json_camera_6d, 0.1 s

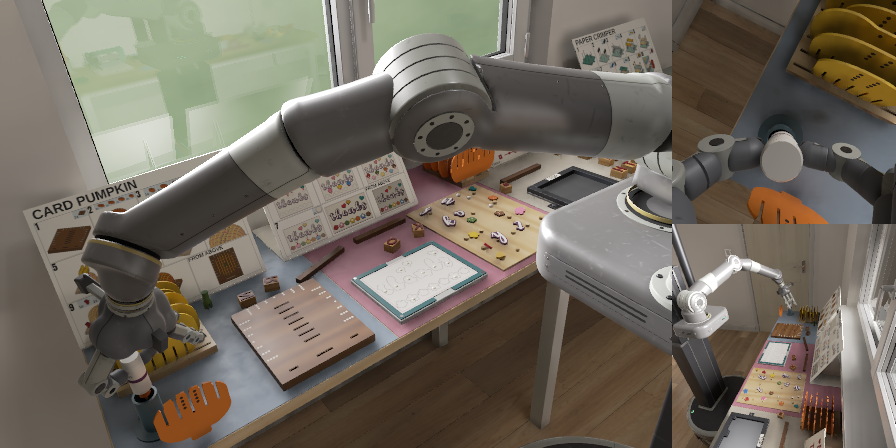R -317 227 816, -23 71 67, 54 -47 69, 25, tips 0 -27 158, 30 109 170, 0 21 159, -30 109 170. Base. Camera 701, -10 -86 -51
{"arm": {"position": [-0.317, 0.227, 0.816], "rotation": [-0.808, -0.522, 0.275, 0.542, -0.475, 0.693], "gripper": 0.025, "thumb": [0.000, -0.027, 0.158], "index": [0.030, 0.109, 0.170], "middle": [0.000, 0.021, 0.159], "ring": [-0.030, 0.109, 0.170]}, "base": [0.000, 0.000, 0.000]}

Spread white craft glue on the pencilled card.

{"arm": {"position": [-0.314, 0.247, 0.827], "rotation": [-0.807, -0.524, 0.274, 0.543, -0.472, 0.695], "gripper": 0.011, "thumb": [0.000, -0.025, 0.157], "index": [0.030, 0.111, 0.168], "middle": [0.000, 0.016, 0.157], "ring": [-0.030, 0.111, 0.168]}, "base": [0.000, 0.000, 0.000]}
